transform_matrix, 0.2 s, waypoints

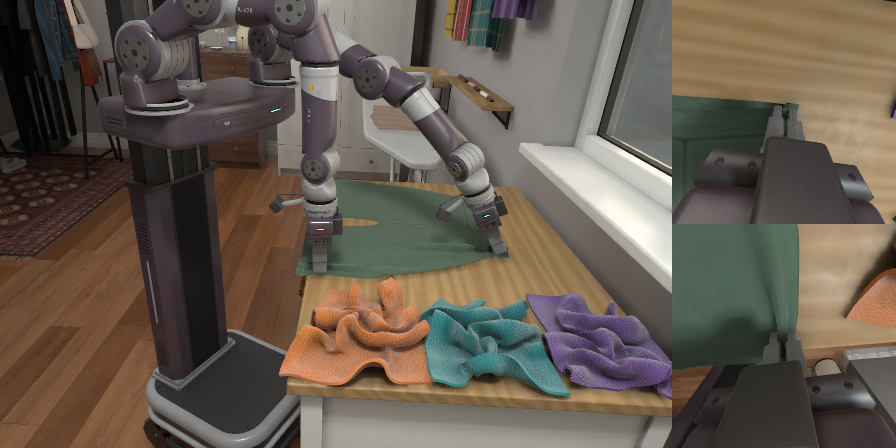R 388 -101 174, 2 1 -100, 54 -84 0, 11. L 694 187 180, 44 18 -88, 38 -93 0, 8. Base. Camera 832 -830 680, -44 79 -43, 86 50 3
right matrix: 0.841 0.541 0.016 0.388 0.541 -0.841 0.006 -0.101 0.016 0.004 -1.000 0.174; gripper: 0.011
left matrix: 0.817 0.376 0.438 0.694 0.329 -0.927 0.182 0.187 0.475 -0.005 -0.880 0.180; gripper: 0.008
base: 0.000 0.000 0.000

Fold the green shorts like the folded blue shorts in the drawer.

right matrix: 0.841 0.541 0.005 0.386 0.541 -0.841 0.005 -0.101 0.007 -0.001 -1.000 0.171; gripper: 0.006
left matrix: 0.821 0.377 0.429 0.694 0.328 -0.926 0.184 0.190 0.467 -0.010 -0.884 0.177; gripper: 0.004
